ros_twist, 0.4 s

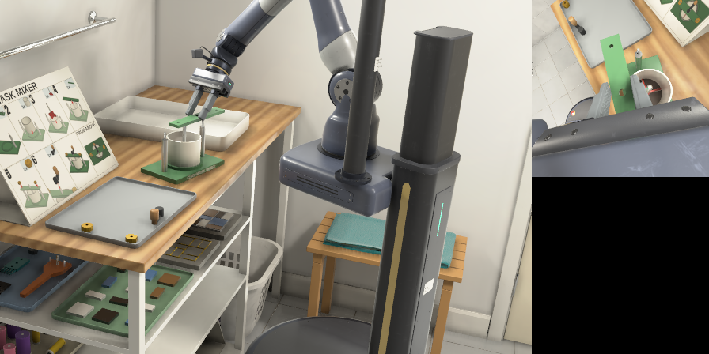R 415 215 175, -7 64 -77, 99 11 0, 34. Base. Camera -926 1540 769, 59 -72 -38, -76 -65 7

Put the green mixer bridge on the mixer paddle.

twist: {linear: {x: 0.021, y: 0.001, z: -0.003}, angular: {x: 0.00, y: 0.00, z: 0.00}}
gripper: {position: 0.022}
cmd_vel: {linear: {x: 0.000, y: 0.000}, angular: {z: 0.000}}
